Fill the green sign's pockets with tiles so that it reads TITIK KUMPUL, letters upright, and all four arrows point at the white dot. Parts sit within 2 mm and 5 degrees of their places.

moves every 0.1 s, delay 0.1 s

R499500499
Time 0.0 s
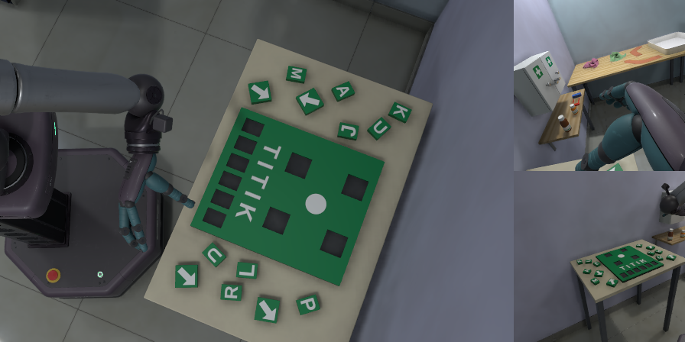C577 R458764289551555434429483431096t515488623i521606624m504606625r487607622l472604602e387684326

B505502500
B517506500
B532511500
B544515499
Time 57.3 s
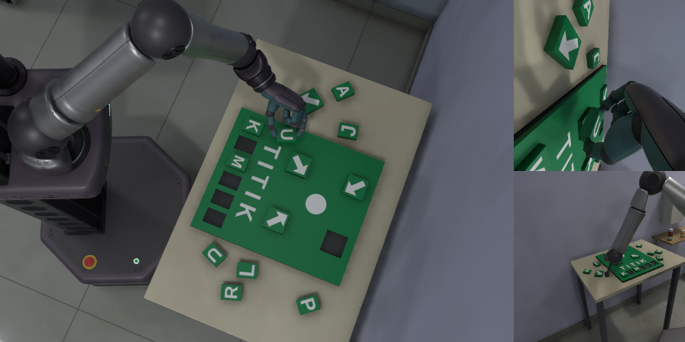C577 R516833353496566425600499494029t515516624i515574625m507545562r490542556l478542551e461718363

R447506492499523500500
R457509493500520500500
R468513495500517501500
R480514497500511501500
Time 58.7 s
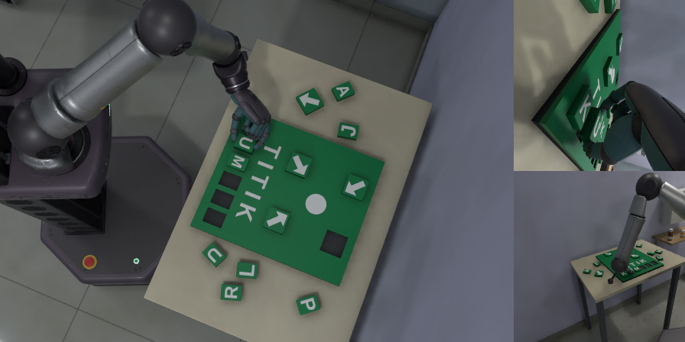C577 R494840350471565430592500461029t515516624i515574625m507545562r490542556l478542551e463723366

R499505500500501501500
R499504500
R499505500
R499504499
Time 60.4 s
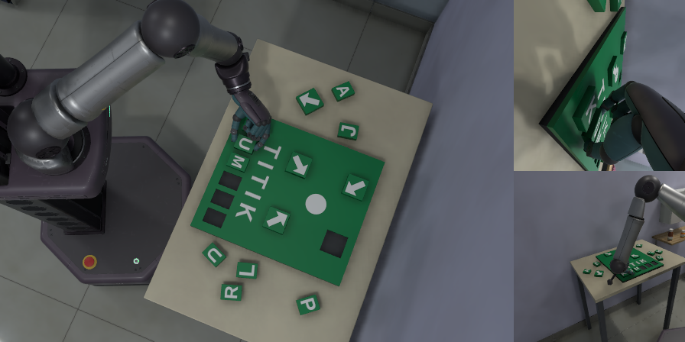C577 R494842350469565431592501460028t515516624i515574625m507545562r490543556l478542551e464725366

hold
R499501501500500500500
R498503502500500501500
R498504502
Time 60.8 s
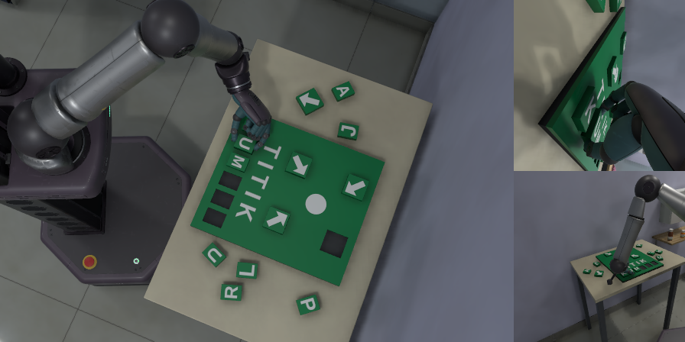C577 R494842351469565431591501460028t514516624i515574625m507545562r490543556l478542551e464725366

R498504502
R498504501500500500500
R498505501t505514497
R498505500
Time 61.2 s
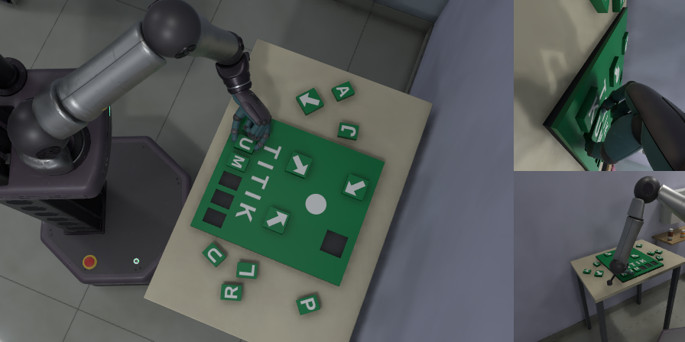C577 R494843351468565431591502459028t513517624i514575625m507545562r490543556l478542551e464726367

hold
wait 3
R498502501
R498501501
R498502501
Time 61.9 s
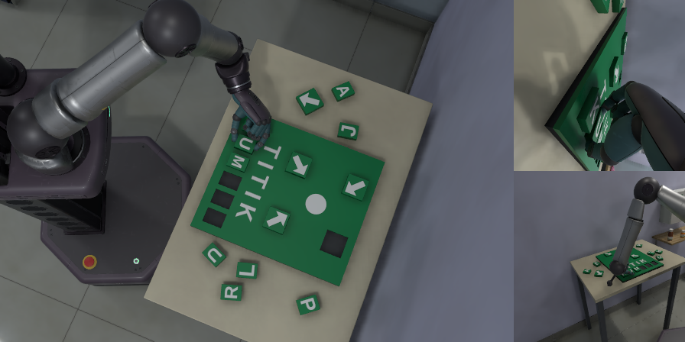C577 R494843351469564430592501460028t513517624i514575625m507545562r490543556l478542551e465726367

R499503501501500501500
R499505501
R498506501
R498506500t506515498
Rt503514498
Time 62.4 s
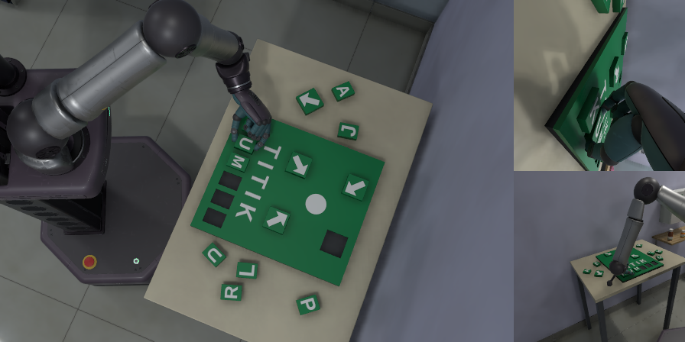C577 R494843351468564430591501460028t513517624i514575625m507545562r490543556l478542551e465727367

R498506500
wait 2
R498503501502499502500
R498501501503499503500
hold
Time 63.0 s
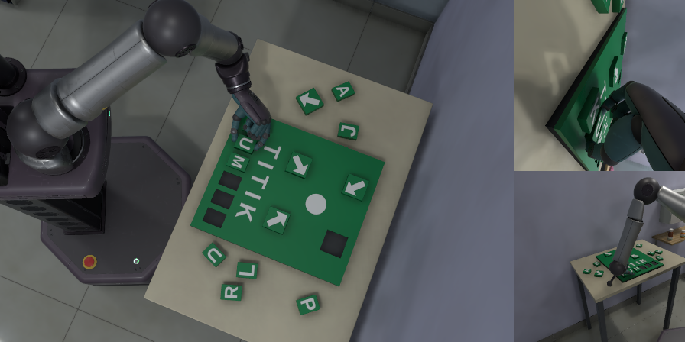C577 R494843351469564430592501460028t512517624i514575625m507545562r490543556l478542551e465727367

R499502501
R499504501
R499506501
R498506500
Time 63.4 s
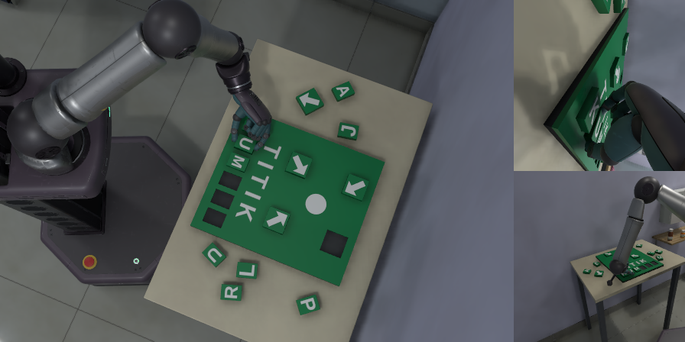C577 R494843351468564430592502460028t513517624i514575625m507545562r490543556l478542551e465726366

hold
R498506500
R498506501
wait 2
R498504501
R498502501
R499502501502499502500
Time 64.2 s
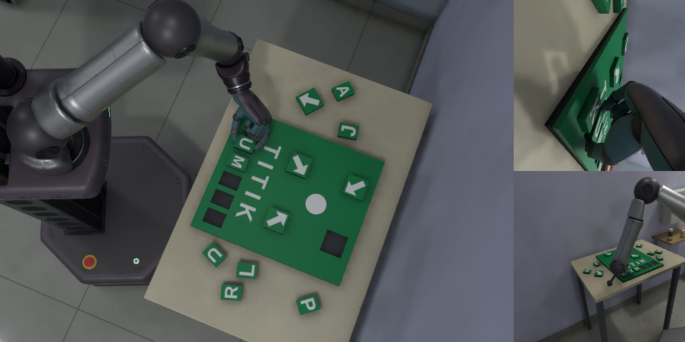C577 R494843351469564430592501460028t513517624i514575625m507545562r490543556l478542551e465726367

R499503501
R499505501
R498507501
hold
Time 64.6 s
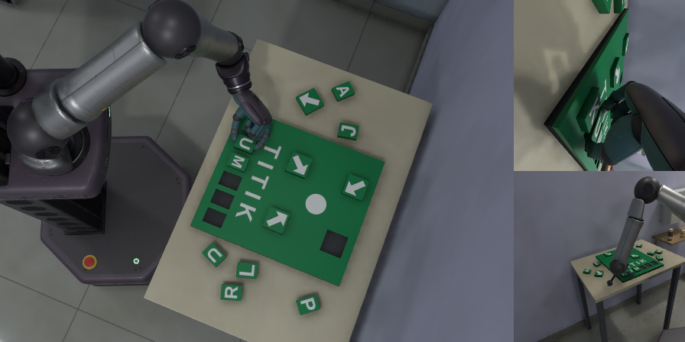C577 R494843351468564430592502461028t513517624i514575625m507545562r490543556l478542551e465726367

R498507500
hold
hold
R498507501
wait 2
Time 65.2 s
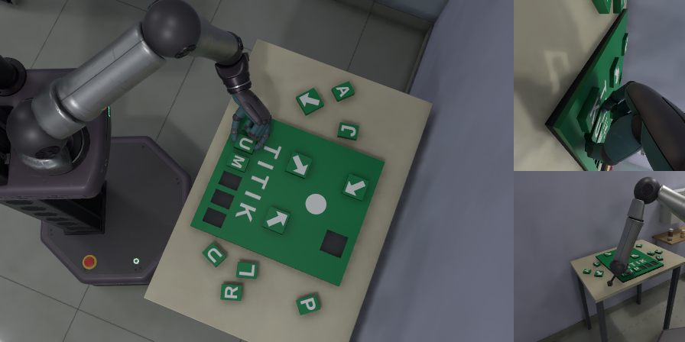C577 R494843351469564429592501461028t513517624i514575625m507545562r490543556l478542551e465727367

R498504501
R498502501503499502500
hold
R499503501
R499505501
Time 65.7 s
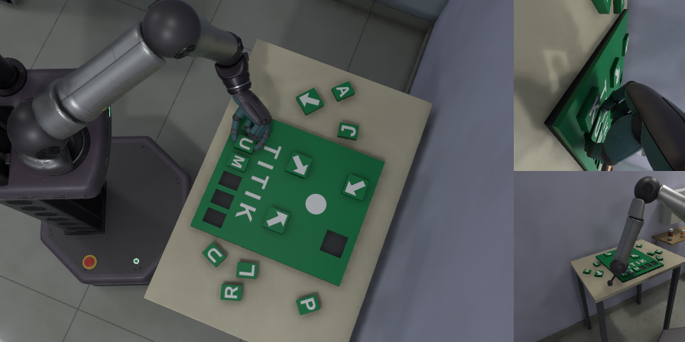C577 R494843351469564430592502461028t514517624i514575625m507545562r490543556l478542551e464726367

R499506501
R498507501
R498507500
hold
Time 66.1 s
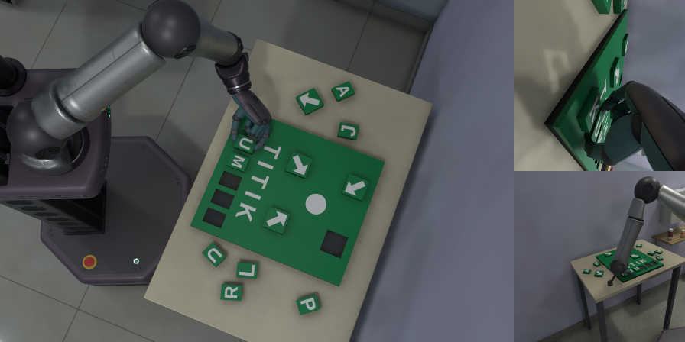C577 R494843351469564430592502461028t514517624i514575625m507545562r490543556l478542551e465726367

hold
R498507501
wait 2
R499503501
R499500501
hold
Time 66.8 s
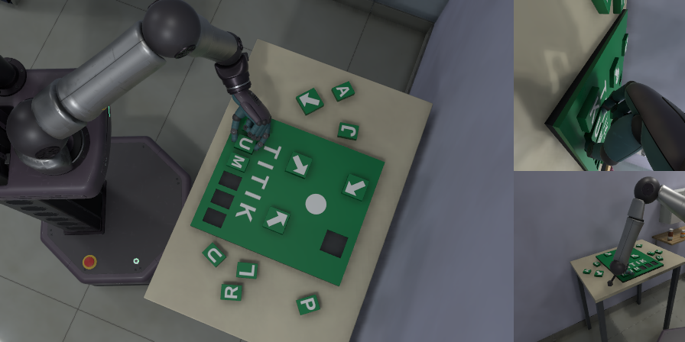C577 R494843351469564430592502461028t514517624i514575625m507545562r490543556l478542551e465726367

hold
hold
R498500501t501507499i502492499
R498499501t499500500i500499500
R499498501t500498500i500502500
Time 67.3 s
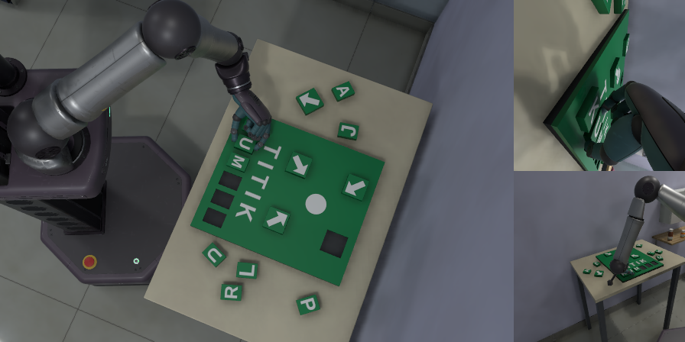C577 R494843351469565430592503461029t514517624i514575625m507545562r490543556l478542551e464725366

R499497500t500496500i500503500
R499492500t500490500i500510500m500499503r500499502l500499501
R499487499500499500500t501490500i501513500m500499506r500500504l501498505
R503481502500496500500i501509500m500500507r500499504l500499503
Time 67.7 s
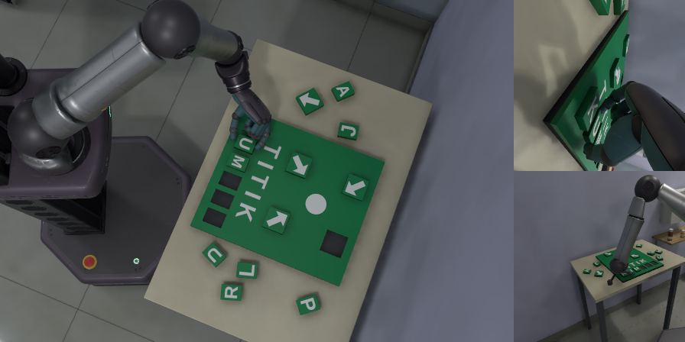C577 R494842351468565431592504462036t514512624i514581625m507545563r490543557l478542551e464724366

R508480506500493500500i501503500m500500506r500497504l501497504
R515483512500487499500m500500505r500497504l501498503
R521489516500483499500m500499504l501499503
R527493521501480499500r500500502l500500502
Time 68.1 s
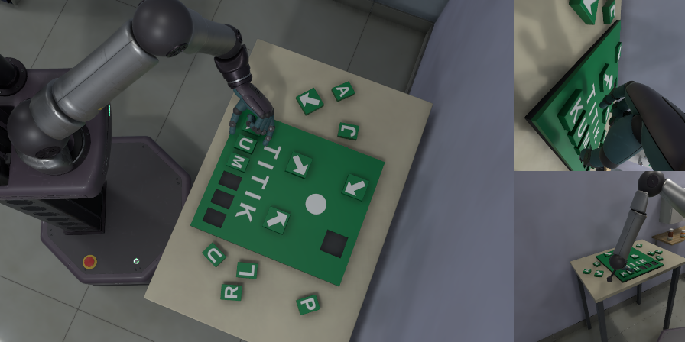C577 R497836353474565429595504469047t515505624i515589625m507544571r490540562l479538556e461720365

R531495523501479499500r500500502
R533497525501479499500l500500501
R533498525501479498500r500500502l500501501
R534499525501479498500r500501501
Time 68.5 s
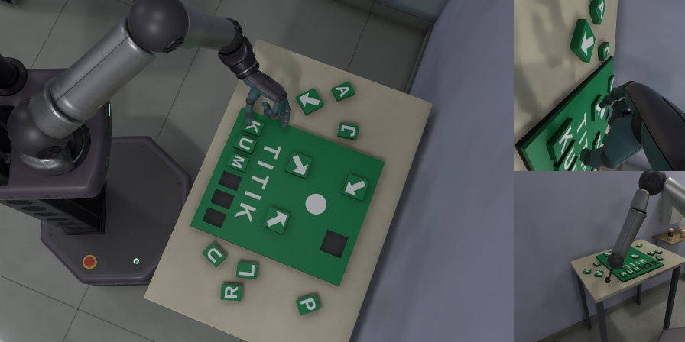C577 R508834361493566425600503493047t515505624i515589625m507543574r490540565l479538558e460719366

R534500525501479499500
R534502525501479499500
R534503525502479499500
R530507522502479499500
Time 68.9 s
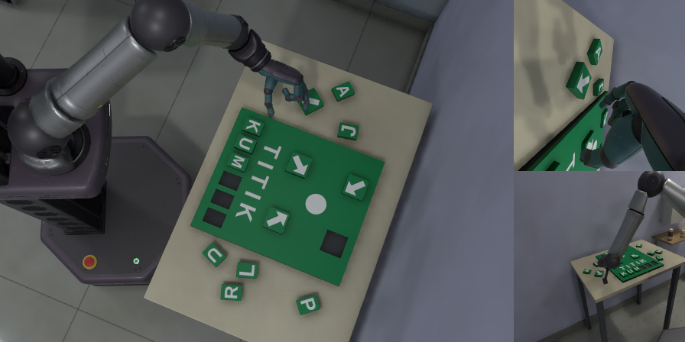C577 R522834370513566426598502518047t515505624i515589625m506543574r490540566l479539559e460720367

R526510518502480499500
R518515512502483499500
R512516508501488499500
R505513504501493500500
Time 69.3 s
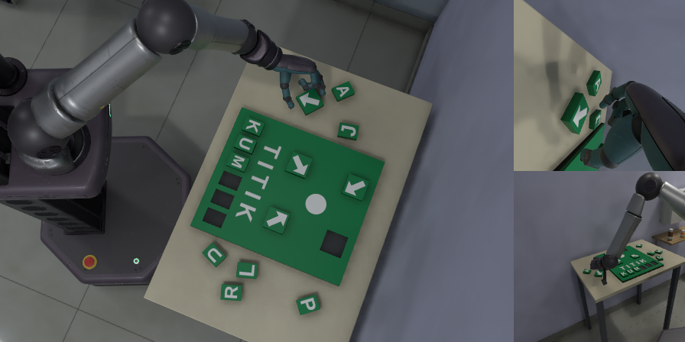C577 R532838378530567432591500541047t515505624i515589625m506543574r490540566l479539559e463723367

hold
hold
hold
R499505499t500506500i500495500
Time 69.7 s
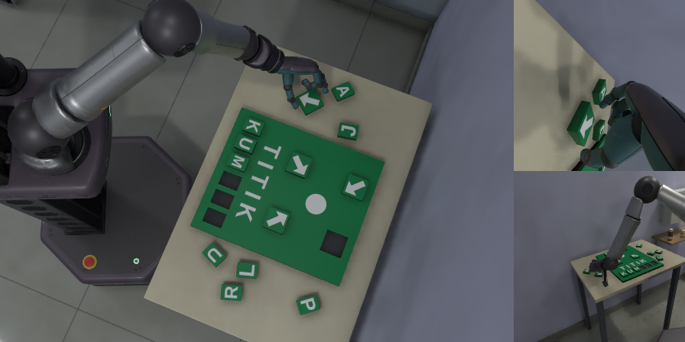C577 R534841379534568435588500547047t515505624i515589625m507543574r490540566l479539559e464726367

R499510499500500499500
R499512499t500506500i500495500
R500508499t500505500i500495500
Ri500495500
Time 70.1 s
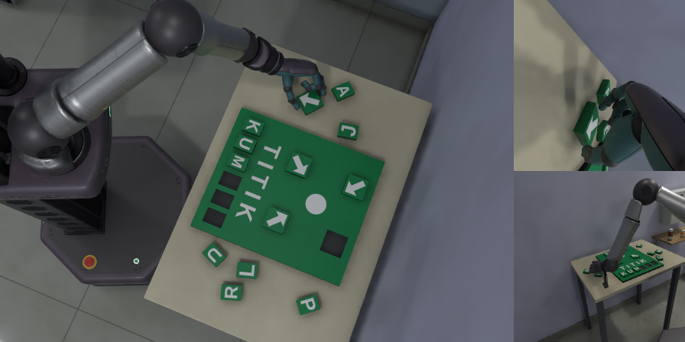C577 R534844379535567435588500547039t515510624i515584625m506543574r490540566l479539559e465728368

Rt500504500i500495500
Rt500503500i500495500
Rt500504500i500499500
Ri501496500
Rt501509499i501490499m500500497r500500497l500500498
Rt501513499i501485498l501500497
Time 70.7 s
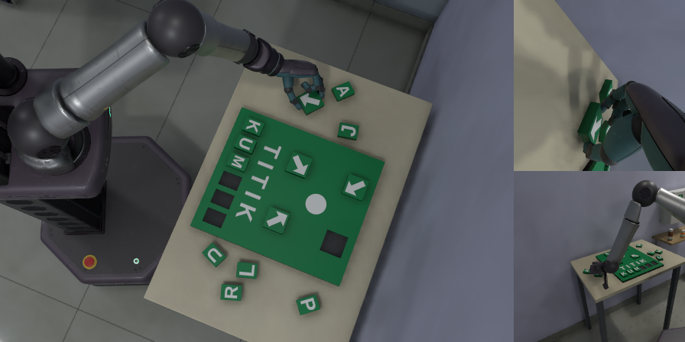C577 R534845379535567435588500547032t515514624i515579625m506543574r490540566l479539559e465729368

Ri501486498m500500497r500500497
R499494499t501516498i502485498m500500497r500500497l501501498
R499488498m500500497l500500498
R500481492500503500500m500500497r500500497l500500498
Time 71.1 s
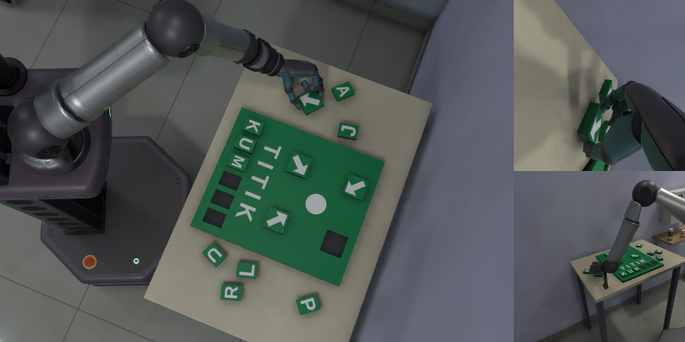C577 R534845379535567435588500547030t515515624i515577625m507543570r490540562l479540556e465729368

R502479484500506500500
R504479471500510500500m500500497r500500497l500501498
R506482461500513500500
R508485450500515500500
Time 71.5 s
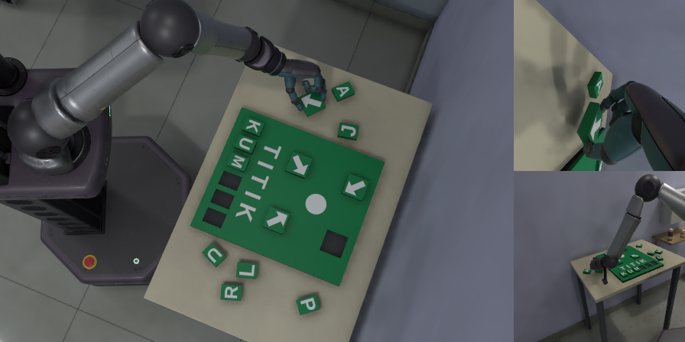C577 R535838374531567433591500541030t515515624i516578626m507543566r491540559l479540554e463724365

R509488444500516500500m500501498r499501498l500501498
R509491439500516500500
R509494438500516500500
R509496438500516500500m500501499r500502499
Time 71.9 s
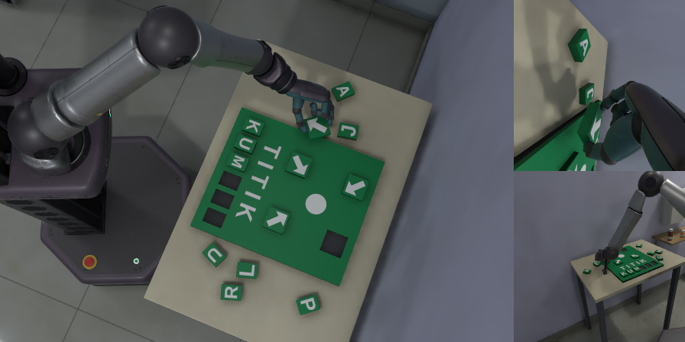C577 R537834355518567428597500524031t515515624i516578626m507544564r490541557l478541551e464720359

R510497438500516500500
R510498437500516500500
R510500437500515499500
R509501437500515499500
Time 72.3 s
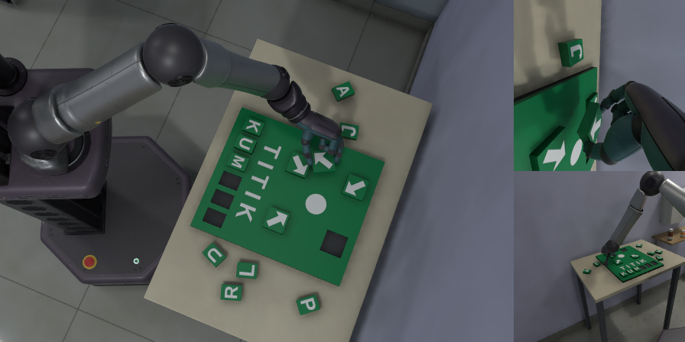C577 R540833334503567426600500504031t515515624i516578626m507545563r490543556l478541551e466721351

R509502437499515500500
R510502438500516500500
R509504438500516500500
R509504442500516499500
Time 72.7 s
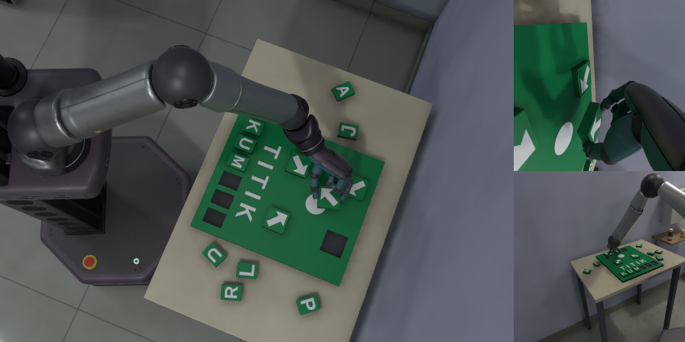C577 R543834312489567427599500485031t515515624i516578626m507545563r490543556l478541551e470725342

R508505447500515500500
R507507457500513500500
R505510468500511500500
R502513481500507499500
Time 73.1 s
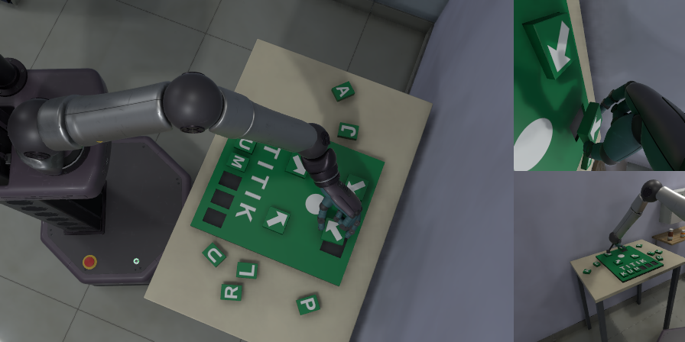C577 R546836293476567430594500467031t515515624i516578626m507545563r490543556l478541551e473731334

R500512491t502515498
R499508497
hold
hold
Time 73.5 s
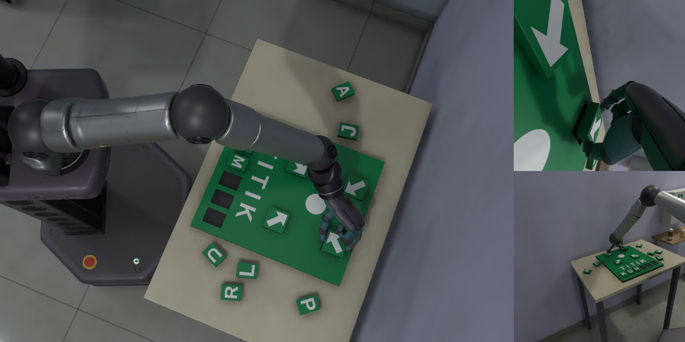C577 R546840288472567432592499461031t516515624i516577626m507545563r490543556l478541551e475736332

hold
hold
hold
R499499501
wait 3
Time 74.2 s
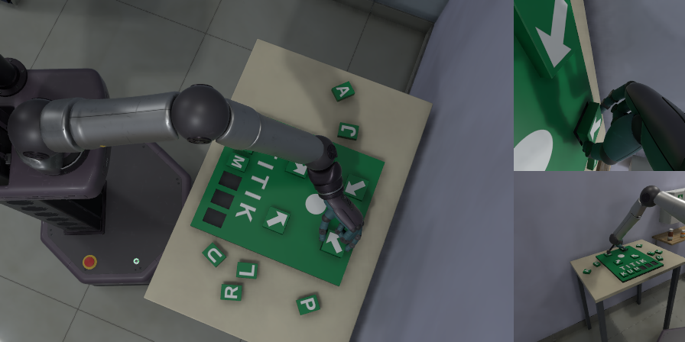C577 R546840288472567432592499462031t516515624i516577626m507545563r490543556l478541551e475736332

R499500500500501501500
R499501501500501502500
R499503500500501502500
R499504500
R499503498
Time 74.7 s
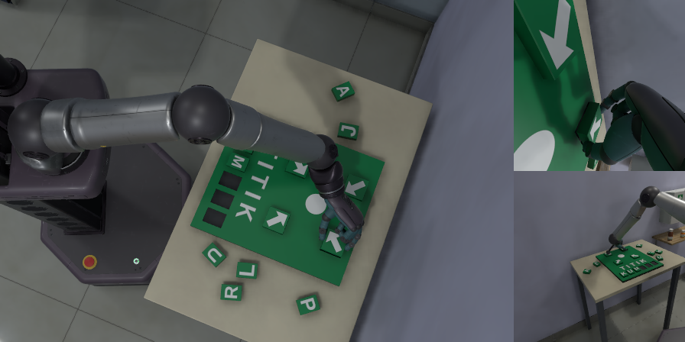C577 R546841289470567432592501461031t516515624i516577626m507545563r490543556l478541551e476737332

R498502498
R499502499
R499502500
hold
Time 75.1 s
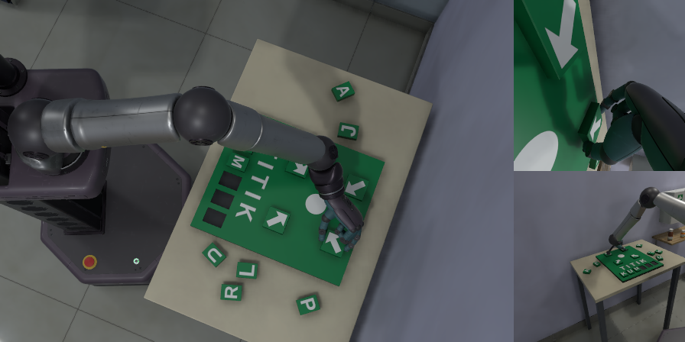C577 R546842288470567432592501460031t516515624i516577626m507545563r490543556l478541551e476738331

hold
R499500500
hold
hold
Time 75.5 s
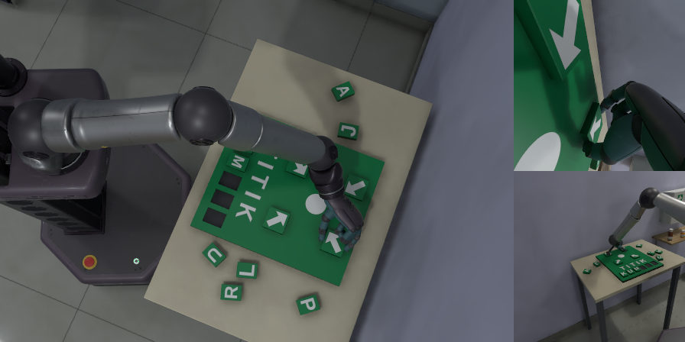C577 R546842288470567432592501460031t516515624i516577626m507545563r490543556l478541551e476739332

R499499500t501512498i501488498
R499498500t500504500i500496500
R499497500t500499500i500501500
R499495499t500497500i500503500
R499491499t500495500i500505500
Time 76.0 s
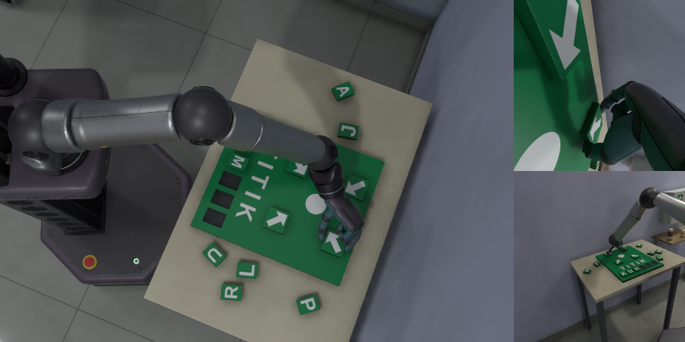C577 R546842288470567432592501461034t516514625i515579626m507545563r490543556l478541551e476739332

R499486498t500492500i500509500m500499505r500500503l500500503
R496483494500496500500t500494500i500506500m500498507r500499504l500499503
R493482487500492500500m500498508r500498507l501498506
R487485477500486500500m500500506r500499504l500499503
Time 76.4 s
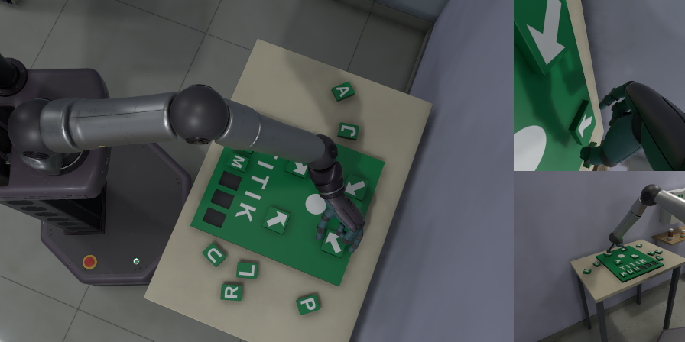C577 R546838287472567431593501463044t516507625i515587626m507543569r490542559l478541554e475735331

R483490469500481499500t499500500r500500503l500500503
R478494461500478500500m500501502r500500502l500500502
R474497456500477500500r500500502
R472500452500477500500m500500501r500500502
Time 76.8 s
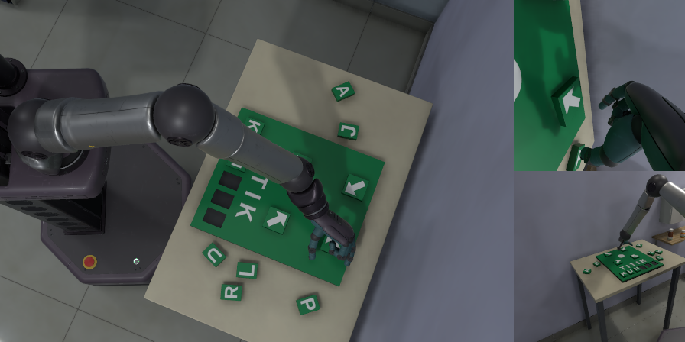C577 R541834276488566426599500485044t515506625i515587626m507544573r490541564l478540558e470726328

R472503451501477500500l501500501e477488442
R474508455501477500500r500499501e474496429
R479511462501478500500r500499501l500499501e471503426
R485515473500482499500
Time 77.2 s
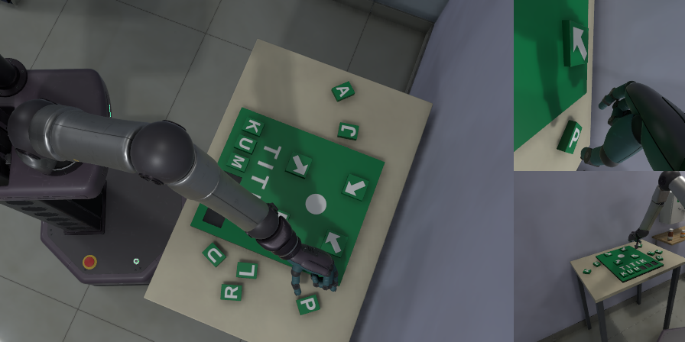C577 R533835261506567426600501508044t515506625i515587626m507544574r490541565l479540559e462721311

R490516482500487499500
R495512491500492499500
hold
hold
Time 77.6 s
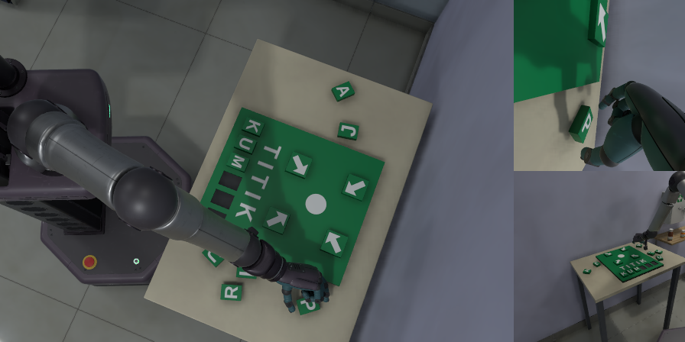C577 R529841253520567428596500526044t515506625i515587626m507544574r490540566l478539560e456724293

hold
hold
R499505500t500504500i500496500
R499510501
R499511501t500504500i499496500
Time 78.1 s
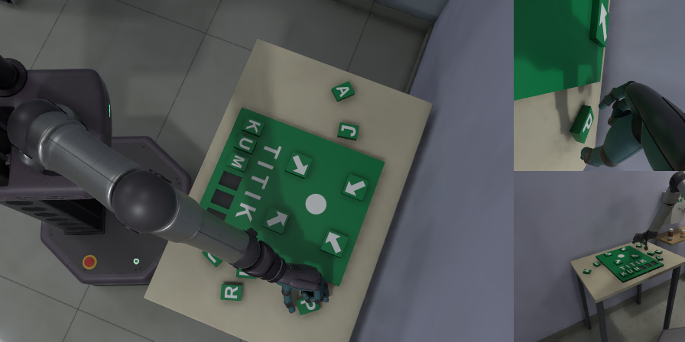C577 R529841253520567428596500527043t515507625i515586626m507544574r490540566l478539560e455725292

R500508501t500503500i500496500
R500503500t500503500i500496500
Rt500503500i500496500
Rt500503500i500495500
